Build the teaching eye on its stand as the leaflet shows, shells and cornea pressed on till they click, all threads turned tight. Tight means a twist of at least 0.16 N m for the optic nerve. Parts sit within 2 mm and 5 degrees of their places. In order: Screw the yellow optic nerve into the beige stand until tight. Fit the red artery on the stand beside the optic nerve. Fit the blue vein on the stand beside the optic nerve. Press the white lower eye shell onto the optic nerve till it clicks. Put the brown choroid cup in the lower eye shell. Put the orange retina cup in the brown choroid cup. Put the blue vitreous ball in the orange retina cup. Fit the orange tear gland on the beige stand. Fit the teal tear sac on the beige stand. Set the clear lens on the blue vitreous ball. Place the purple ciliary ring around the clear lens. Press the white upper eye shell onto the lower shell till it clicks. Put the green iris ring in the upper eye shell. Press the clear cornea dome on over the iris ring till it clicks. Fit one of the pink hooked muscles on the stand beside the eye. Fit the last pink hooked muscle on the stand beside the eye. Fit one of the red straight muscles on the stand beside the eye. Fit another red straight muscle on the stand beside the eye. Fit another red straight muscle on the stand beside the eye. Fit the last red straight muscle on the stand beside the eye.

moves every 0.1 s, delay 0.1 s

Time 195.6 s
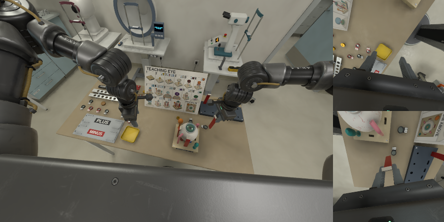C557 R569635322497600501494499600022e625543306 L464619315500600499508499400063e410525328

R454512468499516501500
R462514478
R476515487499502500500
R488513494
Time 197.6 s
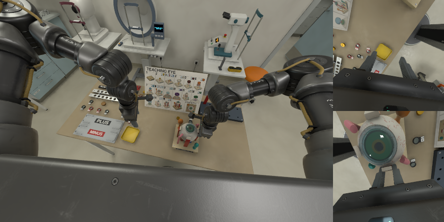C557 R549648308496600502520499598022e606554317 L464620315500600499508499400063e411525328

hold
R499501500
hold
hold
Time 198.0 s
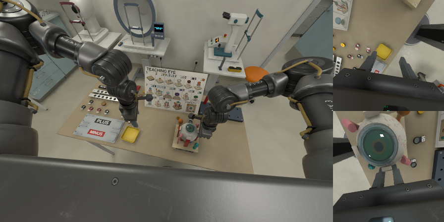C557 R549649307496600502520499598022e606555317 L464620315500600499508499400063e411525328

R500500500
hold
hold
hold
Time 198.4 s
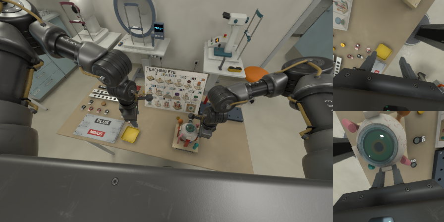C557 R549649308496600502520499598022e606555317 L464620315500600499508499400063e411525328

R500500500500500500510
hold
hold
hold
